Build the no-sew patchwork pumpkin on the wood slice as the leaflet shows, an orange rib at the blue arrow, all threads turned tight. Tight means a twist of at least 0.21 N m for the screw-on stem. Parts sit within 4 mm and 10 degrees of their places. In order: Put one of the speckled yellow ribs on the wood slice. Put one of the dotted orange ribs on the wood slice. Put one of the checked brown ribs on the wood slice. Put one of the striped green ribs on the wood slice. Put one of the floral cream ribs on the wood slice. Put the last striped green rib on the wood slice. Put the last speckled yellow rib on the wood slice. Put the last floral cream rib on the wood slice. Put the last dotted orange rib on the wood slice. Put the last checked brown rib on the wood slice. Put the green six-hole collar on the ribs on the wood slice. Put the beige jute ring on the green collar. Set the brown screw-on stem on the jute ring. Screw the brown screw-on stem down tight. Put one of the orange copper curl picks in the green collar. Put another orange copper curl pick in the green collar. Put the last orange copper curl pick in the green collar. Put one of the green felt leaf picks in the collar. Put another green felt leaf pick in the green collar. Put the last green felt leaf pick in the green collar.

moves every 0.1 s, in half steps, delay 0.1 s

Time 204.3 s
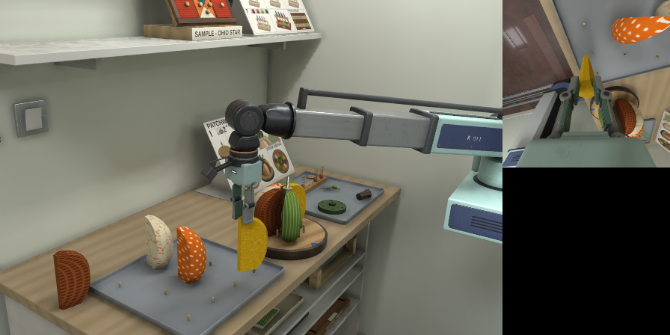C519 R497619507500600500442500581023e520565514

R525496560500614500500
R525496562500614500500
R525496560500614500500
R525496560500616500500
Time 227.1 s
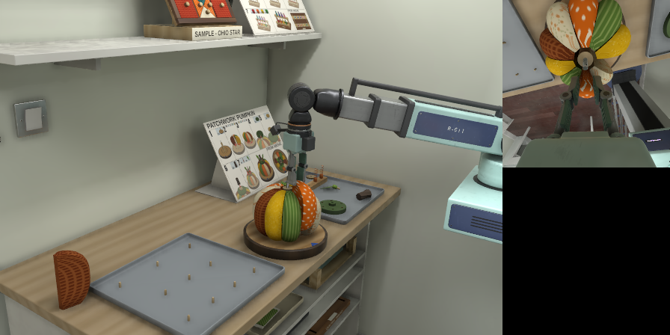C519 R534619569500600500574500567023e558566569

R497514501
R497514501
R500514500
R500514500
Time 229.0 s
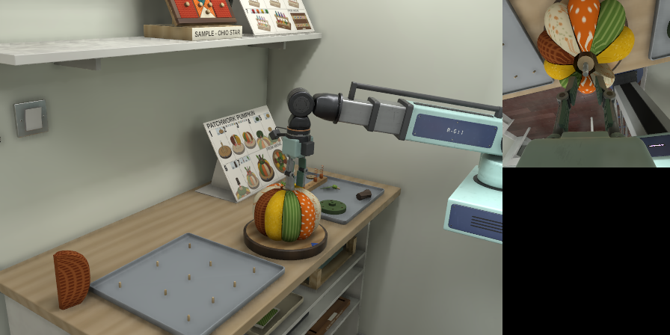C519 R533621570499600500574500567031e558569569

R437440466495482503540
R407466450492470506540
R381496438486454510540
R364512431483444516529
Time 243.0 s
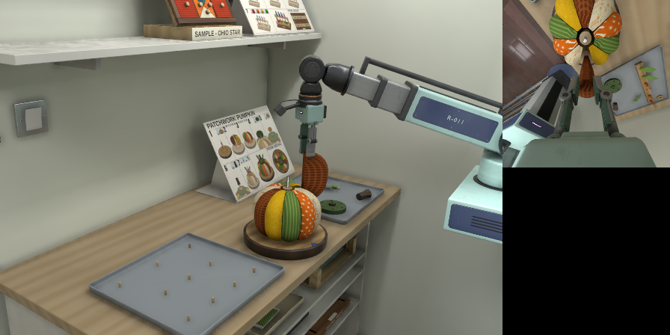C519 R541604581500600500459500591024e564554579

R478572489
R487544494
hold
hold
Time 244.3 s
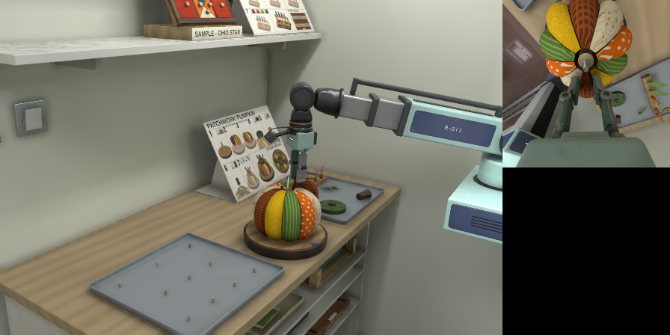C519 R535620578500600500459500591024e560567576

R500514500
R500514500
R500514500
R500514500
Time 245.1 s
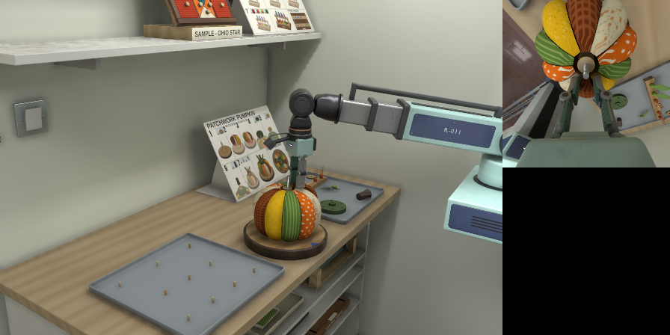C519 R535624578500600500459500591024e560571576

hold
hold
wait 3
R500480500
R502460501
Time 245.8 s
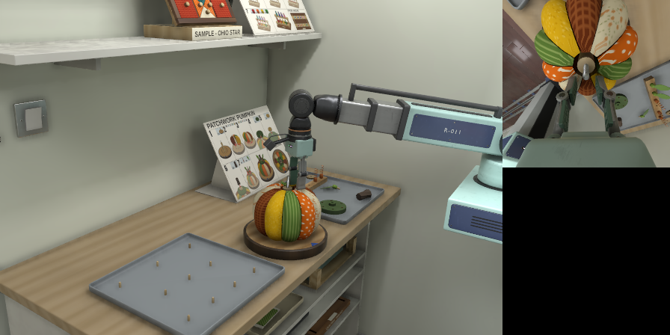C519 R535625578501600500459500591032e560571576

R506454508
R514464521
R530494545
R546522569500502500512
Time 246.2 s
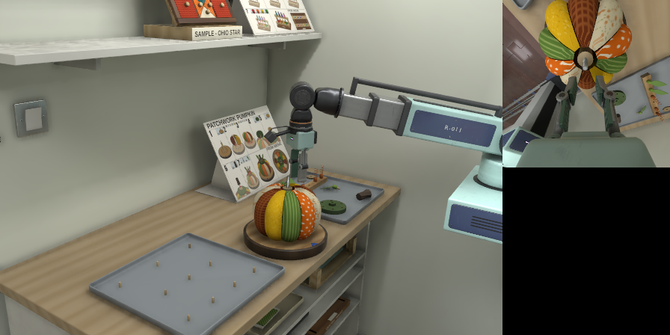C519 R536619579500600500459500591032e560566577

R563546593
R573560608499504502500
R581568619
R585570625500504500500
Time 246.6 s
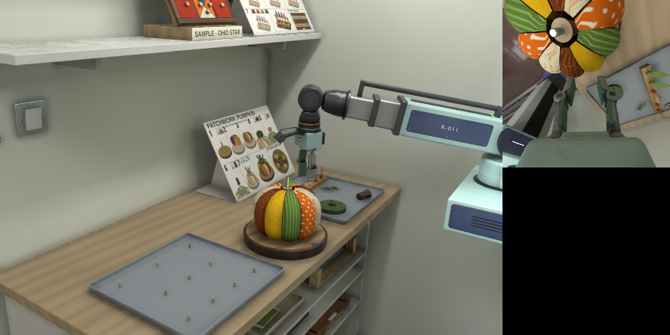C519 R544624592500600500460500592044e569571588

R587570625500504500500
R586570627500506500500
R585570625
R582570620502506501500
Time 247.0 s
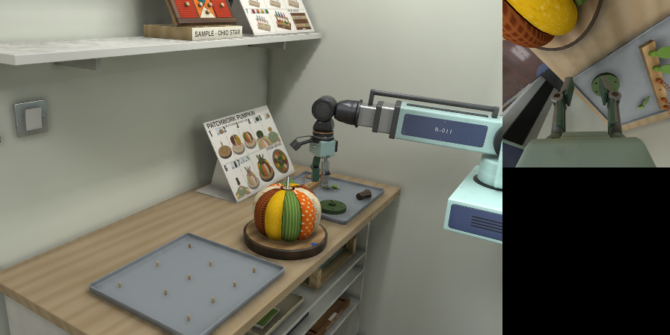C519 R558635612500600499462501592044e582580604

R571572603
R556572582
R536568553
R518558529
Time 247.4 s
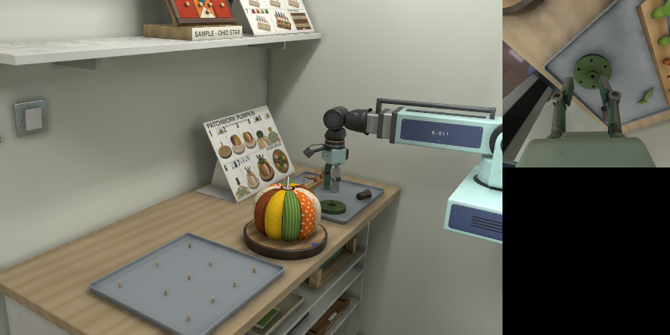C519 R570647629499600499464501593044e592589617

R507540513
hold
hold
hold
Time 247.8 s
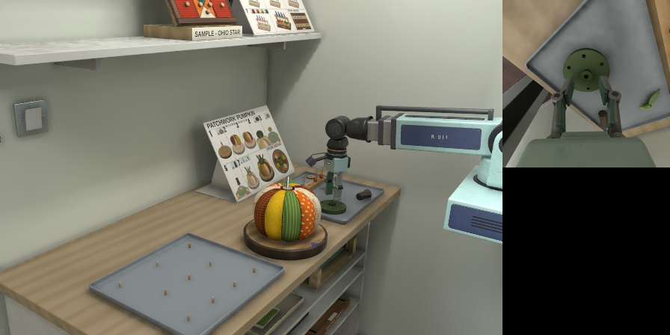C519 R572654633499600499464500593044e594595620

hold
R501514498501492498500
R503526499501484498500
R500534500501484498500
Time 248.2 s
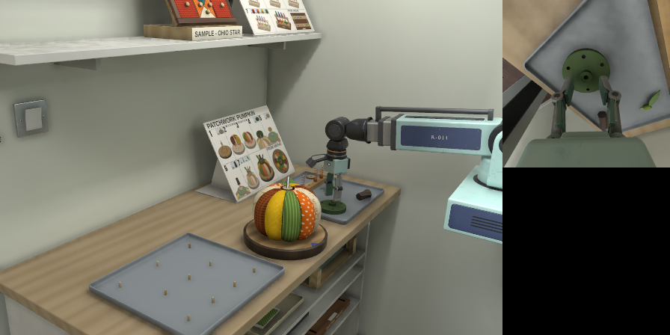C519 R572656633500600500463500593044e594596620

R500532500
R500522500
hold
hold
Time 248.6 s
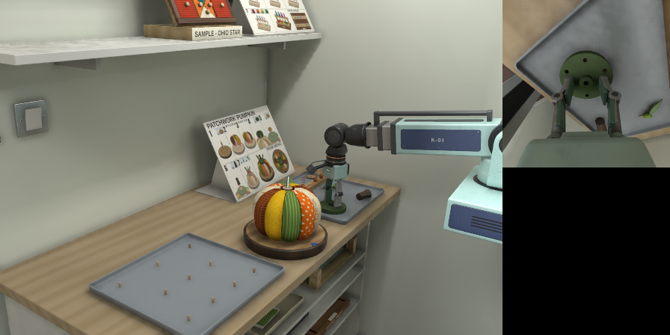C519 R572660633501600500457500590044e593600620

R500502500500500500460
R500502500500500500460
R500500500500500500460
R500500500500500500476
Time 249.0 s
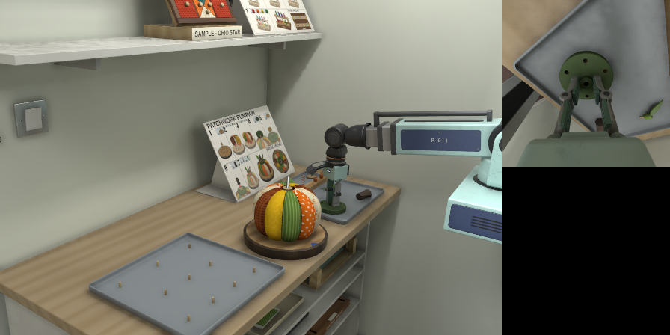C519 R572661633500600500457500590022e593600620

hold
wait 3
R500478500
R497454497
R490422486500502500500
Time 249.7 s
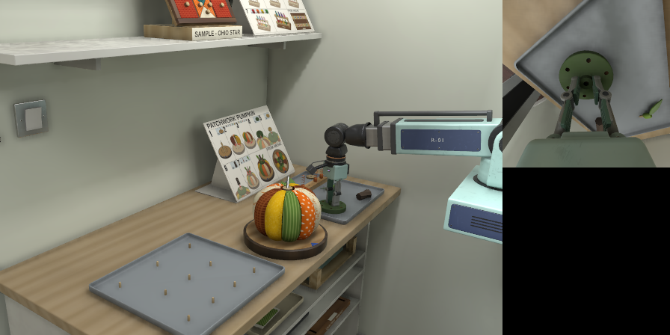C519 R572659633501600500457500590021e593600620

R476400470500504500500
R457392443500508500500
R439392419500512500500
R426398402500514500500
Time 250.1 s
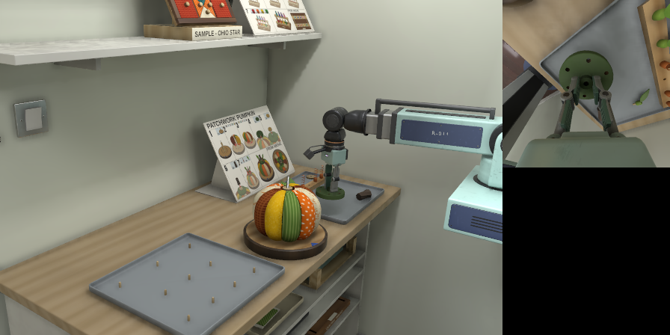C519 R568644627500600500460500591021e591589616

R418402393500516500500
R417406389499516502500
R415406388499516502500
R415406388497516501500
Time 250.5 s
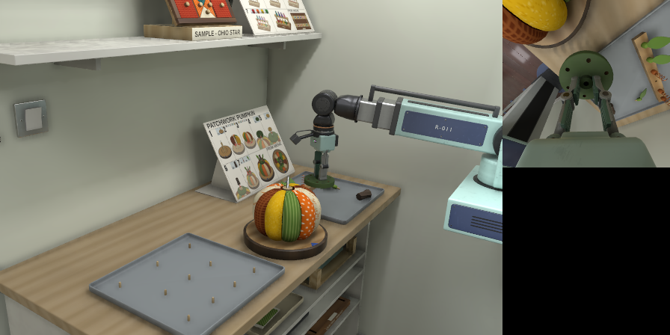C519 R555628611500600501467499595021e580576604

R415406388498516499500
R415406388498516499500
R417408389500516500500
R423416397499514502500
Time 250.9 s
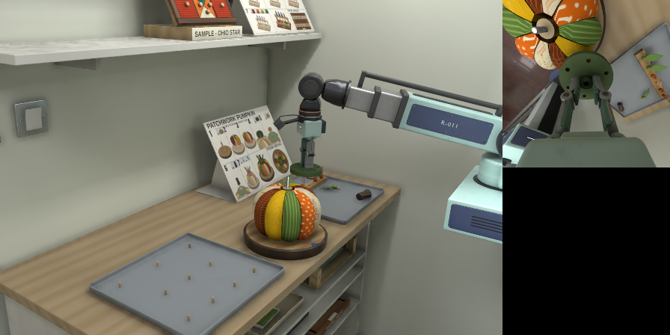C519 R542613593500600501476499597021e567563590

R432432408499512502500
R443468426
R457506443498504499500
R471532464
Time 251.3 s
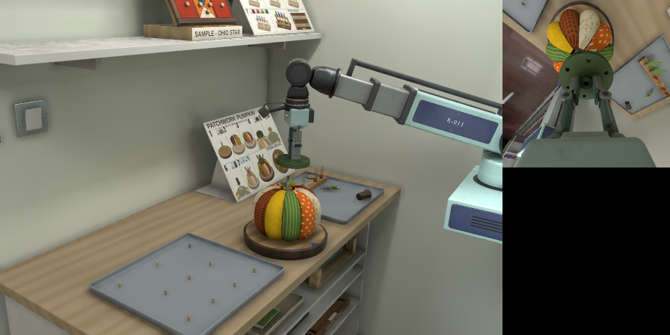C519 R531604579500600501482499598021e556553578

R485542481
R494534492
hold
hold
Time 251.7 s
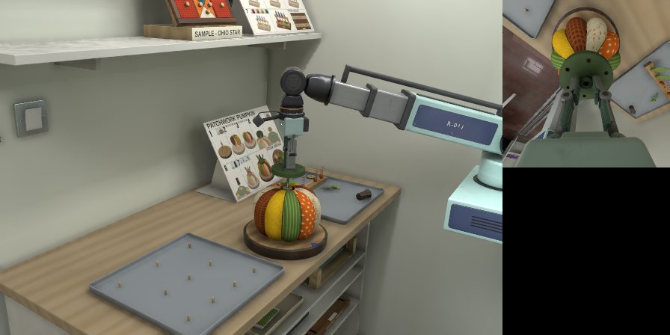C519 R528610575500600500482500598021e553558574

hold
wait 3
R502502501
R502506501
R502510501
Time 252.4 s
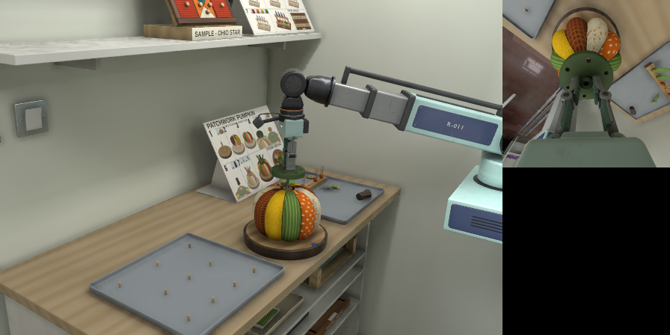C519 R529610575500600500482500598021e553559574

R500514500
R500514500
R500516500
R500514500
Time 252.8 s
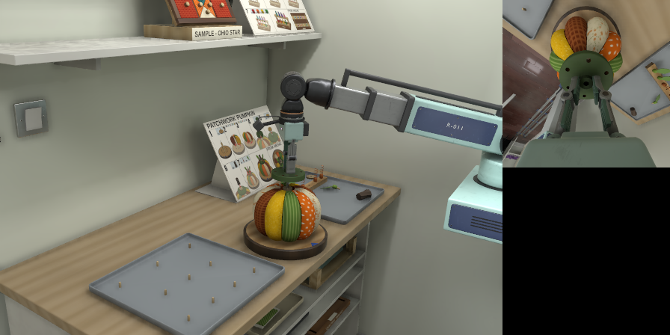C519 R529613575500600500482500598021e553560574

R500516500
R500516500
R500516500
R500516500
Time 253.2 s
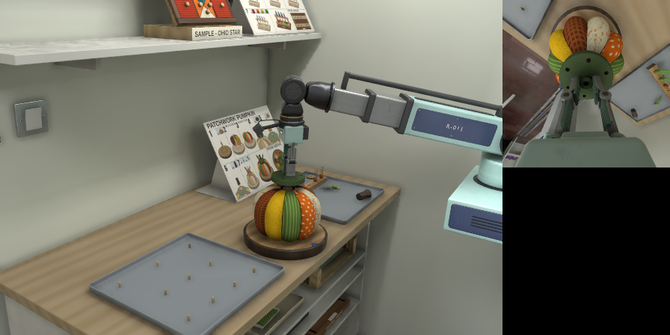C519 R529615575500600500482500598021e553562574

R500514500
R500514500
R500514500
R500516500
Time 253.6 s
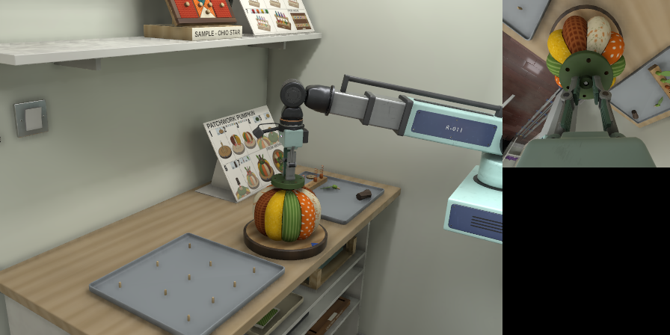C519 R529618575500600500482500598021e553565574

R500516500
R500514500
R500510500
R500506500500500500510
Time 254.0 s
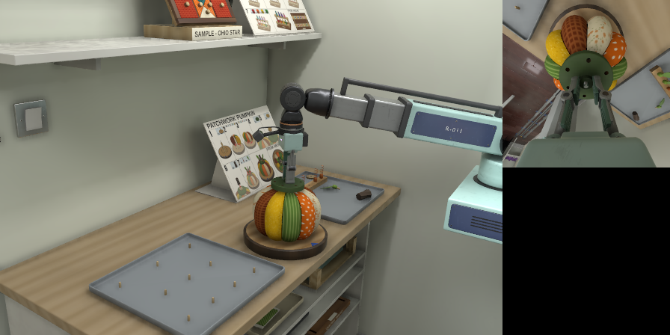C519 R529620575500600500482500598021e553567574

R500504500500500500508
hold
hold
hold
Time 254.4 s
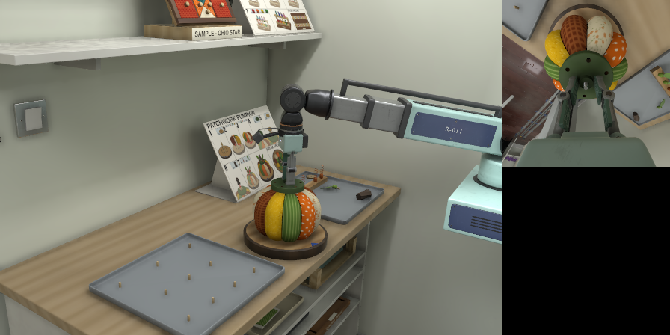C519 R529621575500600500482500598029e553567574

hold
hold
hold
R500500500500500500470
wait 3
R500500500
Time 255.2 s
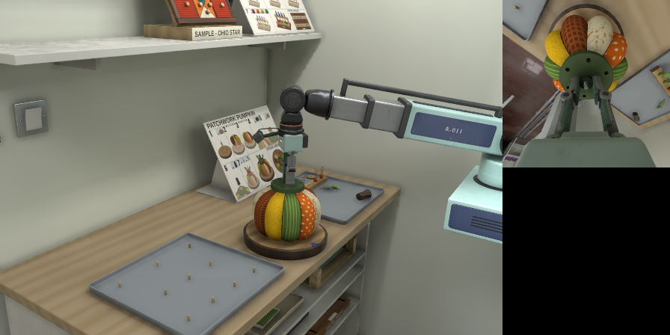C519 R529621575500600500482500598021e553567574

hold
R500500500500498500500
R500500500500492500500
R500500500500486500500
R500500500500480500500
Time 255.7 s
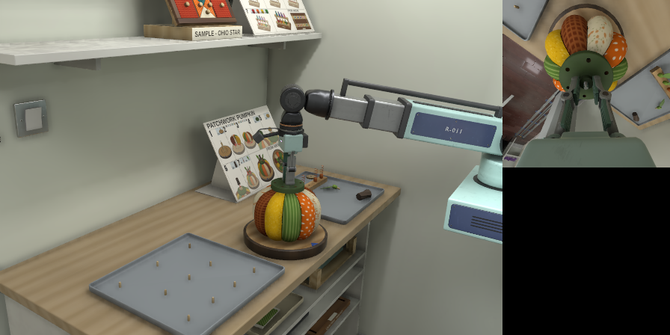C519 R529621575500600500481500598021e553567574

R500500500500480500500
R500500500500478500500
R500500500500482500500
hold
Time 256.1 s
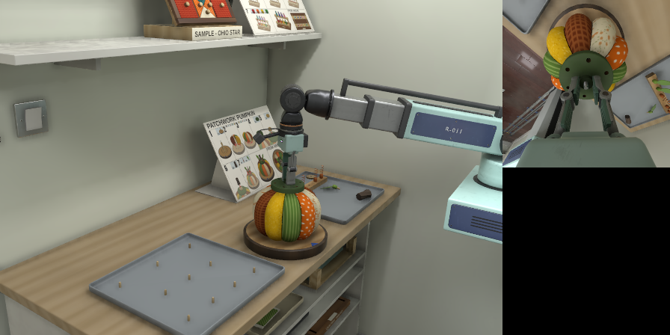C519 R529621575500600500471500596021e553567574

hold
hold
R500500500500500500510
R500500500500500500508
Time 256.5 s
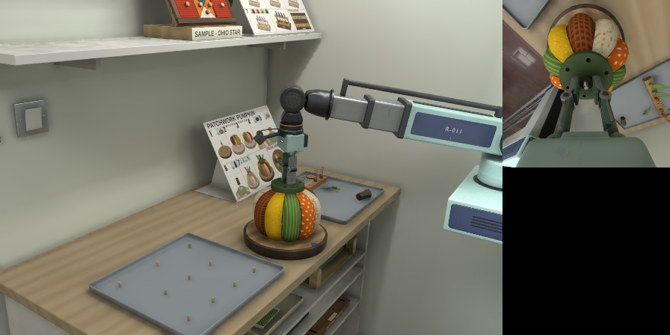C519 R529621575500600500466500594021e553567574

hold
hold
hold
hold
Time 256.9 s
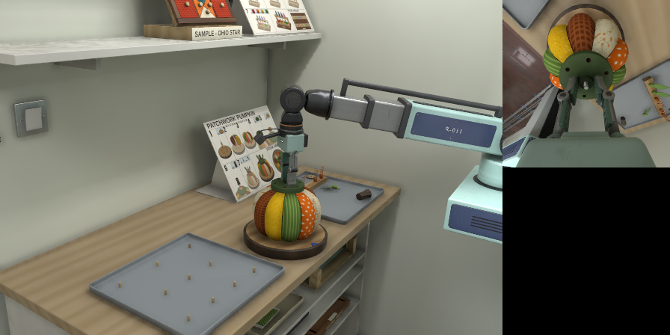C519 R529621575500600500466500594029e553567574

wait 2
R500478500
R501458503
R505438518500498500500
R512434541500498500517
R520454579500494500500
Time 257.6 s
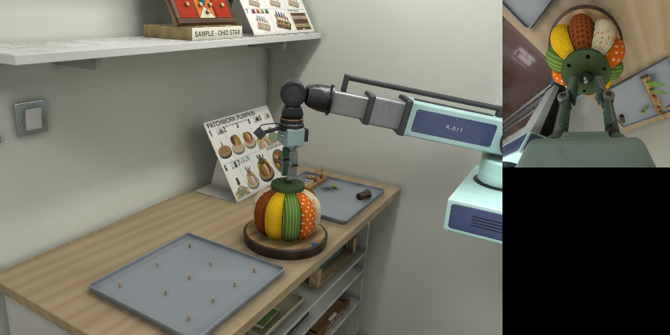C519 R529616576500600500466500594029e553563575

R528482611500492500500
R535508636500488500500
R538520650500484500500
R540526657500480500500
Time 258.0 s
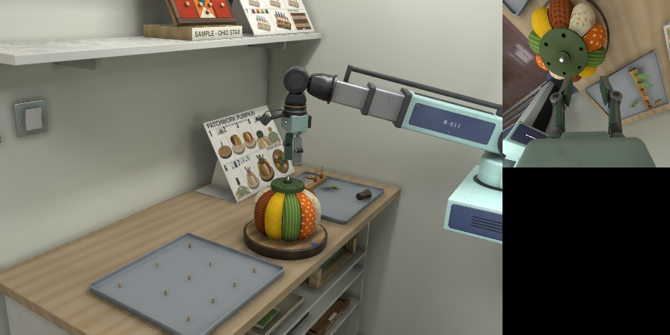C519 R533611591500600500462500593046e557559587

R541526659500478500500
R541526659502478501500
R541526659502478501500
R541528659503480499500
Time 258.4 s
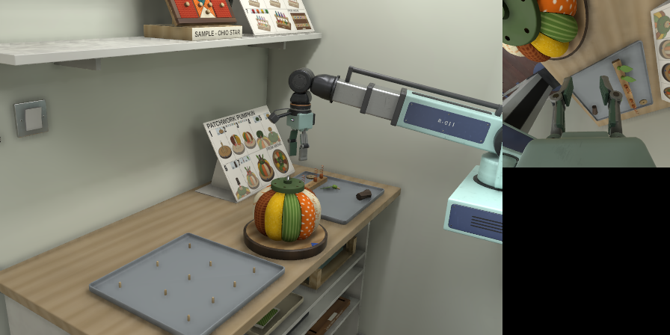C519 R539615616500600499452501588046e562562608

R542528662503480499500
R540528661503478499500
R541528659502478501500
R541528659500478500500
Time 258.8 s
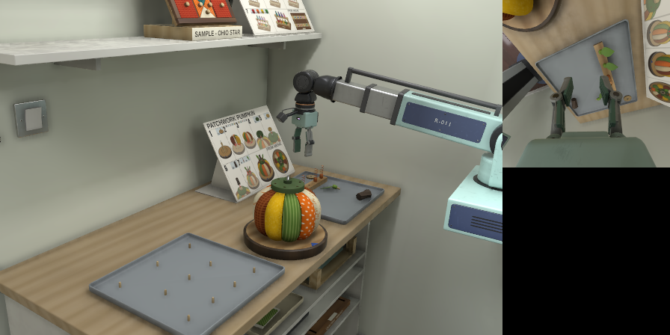C519 R546619642500600500442500581046e567566630

R541526659500480500500
R540526661502480501500
R540528661502478501500
R543528660503478499500
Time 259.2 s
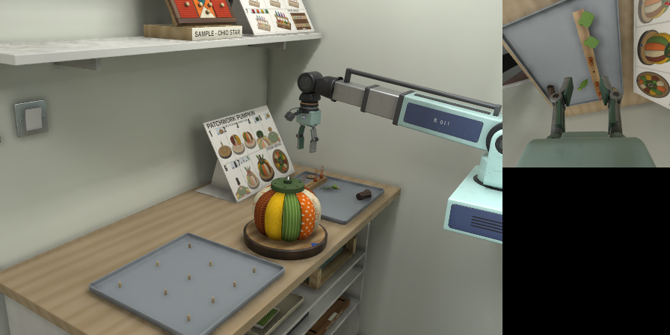C519 R552623667500600499433500574046e572569652

R541530659503478499500
R540540655503480499500
R537558645500480500500
R531588623500482500500
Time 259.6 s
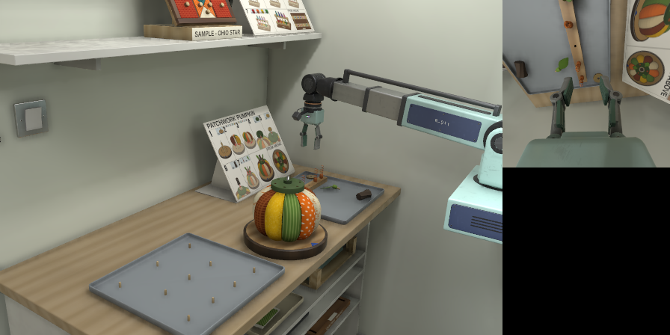C519 R559628692500600500424500565046e576574675

R525612596500484500500
R517622562502488501500
R509618532502492501500
R504596514
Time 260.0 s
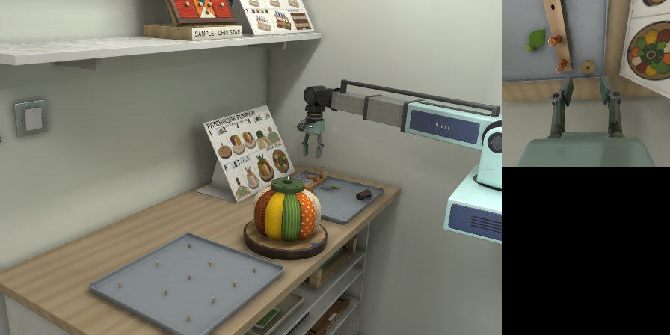C519 R563644709500600499419501558046e579587691

R501574504
R501544503
R500524500
hold
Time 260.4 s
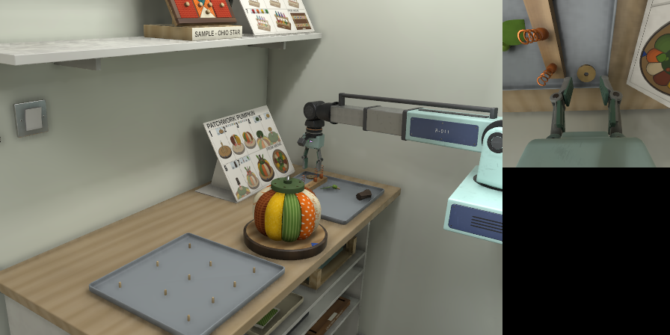C519 R564657711500600500417500556046e579599692

hold
hold
hold
R500512500500500500497
R498526499
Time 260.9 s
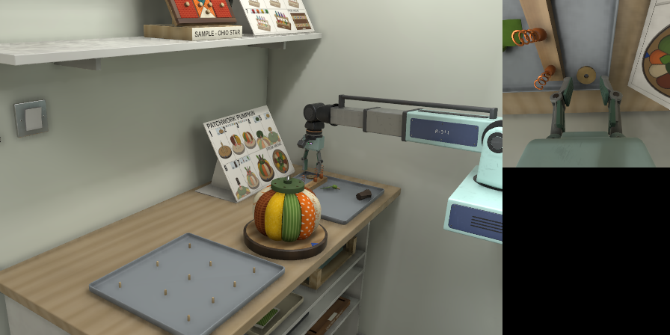C519 R564658711500600500418500557046e579600692

R498534499501500498500
R498534499
R501524498
hold
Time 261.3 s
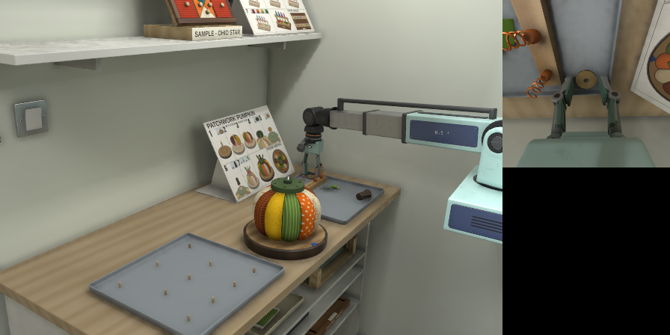C519 R563663711500600500418500557043e579603692

hold
R500502500500500500460
R500502500500500500460
R500500500500500500460
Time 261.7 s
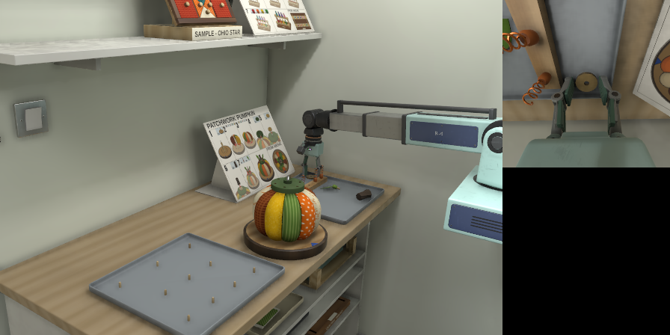C519 R564664711501600500418500557043e579605692

R500500500500500500461
hold
hold
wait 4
R500480500
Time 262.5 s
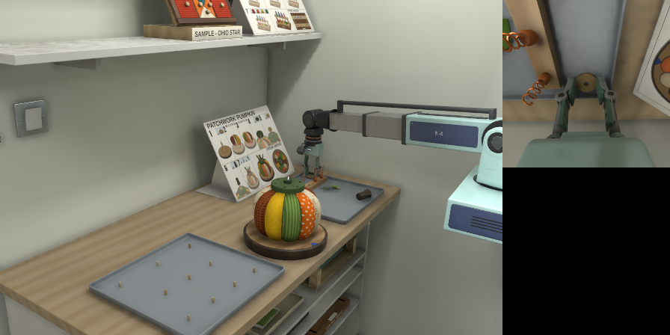C519 R564665711501600500418500557034e579605692

R498456499
R497420495
R496392486
R490376464
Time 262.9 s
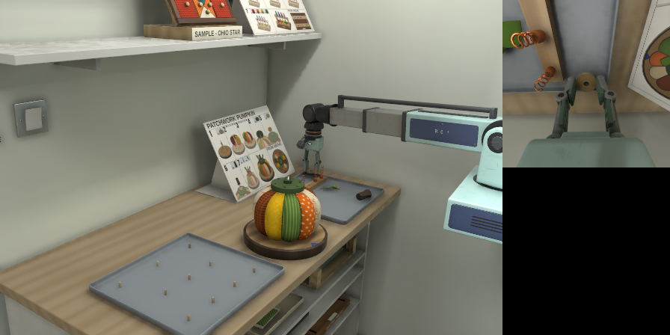C519 R563657711501600500418500557034e579600691

R484374436
R476392402
R471416378
R466440360
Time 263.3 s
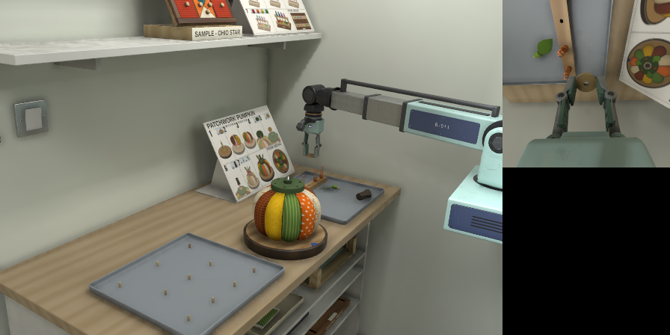C519 R560638700501600500418500557034e577583684

R462456350
R461462348
R462466346499500502500
R462466346
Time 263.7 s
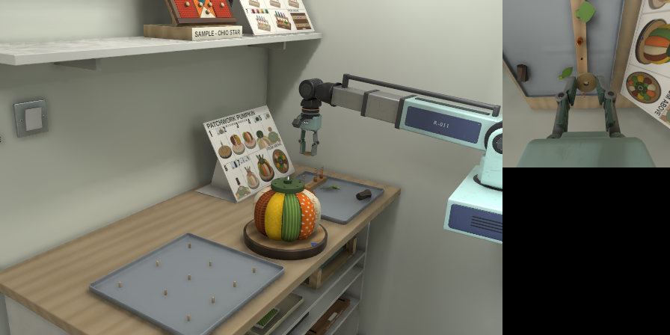C519 R554630677501600501418500557034e573576663

R462466344
R460468343
R460468345
R460468345
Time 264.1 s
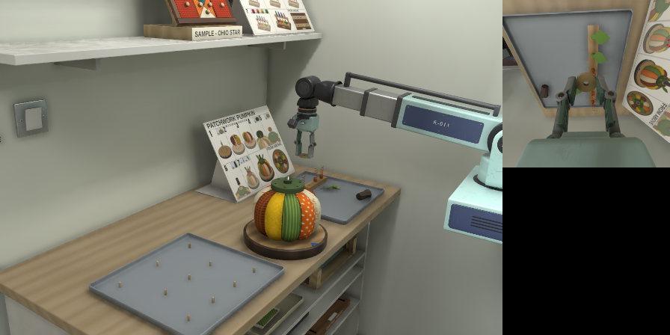C519 R548625652500600501418499557034e570571641

R462468346
R462468346
R462466346
R462466346
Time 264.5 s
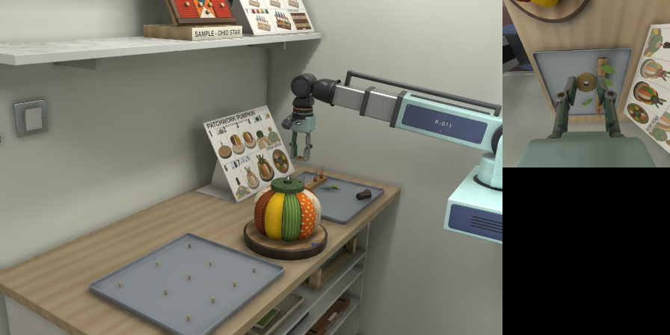C519 R542619627500600501418499557034e565567620

R460468345
R460468345
R462468346
R464468353
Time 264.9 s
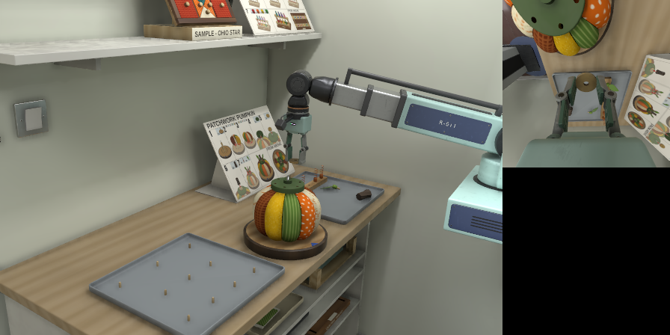C519 R535614603500600501418499557034e560563599

R465472362
R469480382
R477494405
R483512438
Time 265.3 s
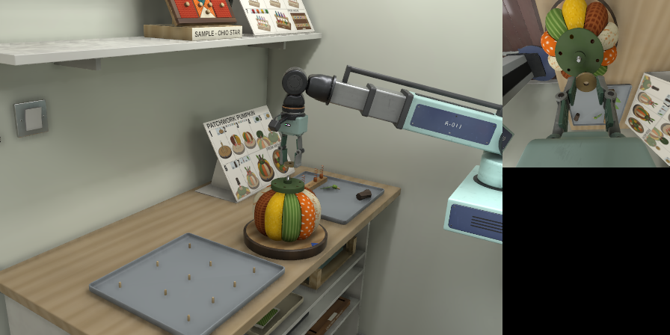C519 R530610581500600501418499557034e555559580

R492528466
R496526484
hold
R499506497
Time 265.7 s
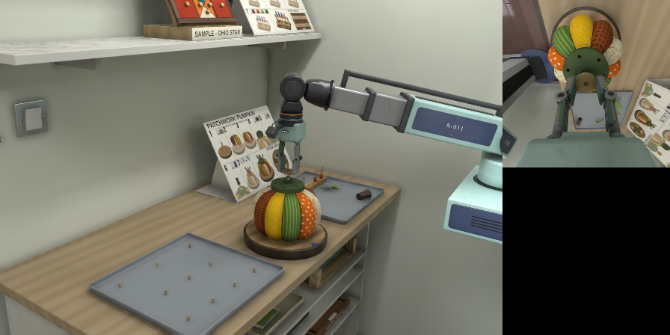C519 R528613575500600500418500557034e553561574

hold
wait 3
R500502500
R500506500
R500510500
